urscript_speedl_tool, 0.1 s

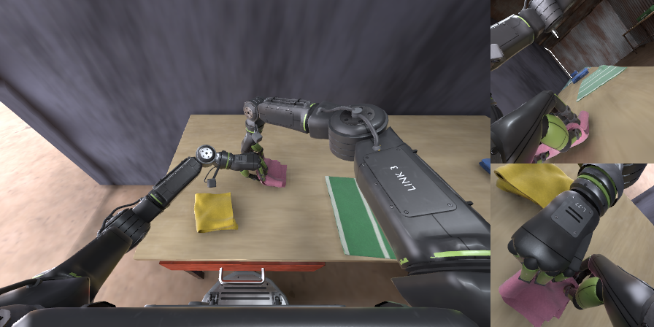R 61 499 463, 57 82 1, -82 57 0, 4, tips 20 41 123, 23 61 126, 4 58 126, -12 52 122, -28 54 109. L 65 498 366, 57 82 1, -82 57 0, 3, tips 15 -30 124, 22 -47 125, 3 -49 127, -13 -48 122, -27 -49 110. Base. Head 0 49. Camera 1358, 0 75 66, 100 0 0

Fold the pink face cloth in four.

speedl(in_tool([-0.005, 0.094, -0.025, -0.25, 0.04, 0.00]), a=5) # right
rq_move(255) # right
set_thumb([0.000, 0.000, 0.000]) # right
set_index([0.000, 0.000, 0.000]) # right
set_middle([0.000, 0.000, 0.000]) # right
set_ring([0.000, 0.000, 0.000]) # right
set_little([0.000, 0.000, 0.000]) # right
speedl(in_tool([-0.001, 0.089, -0.012, -0.25, -0.01, 0.00]), a=5) # left
rq_move(255) # left
set_thumb([0.000, 0.000, 0.000]) # left
set_index([0.000, 0.000, 0.000]) # left
set_middle([0.000, 0.000, 0.000]) # left
set_ring([0.000, 0.000, 0.000]) # left
set_little([0.000, 0.000, 0.000]) # left
set_base([0.000, 0.000, 0.00])
set_head([0.00, 0.00])
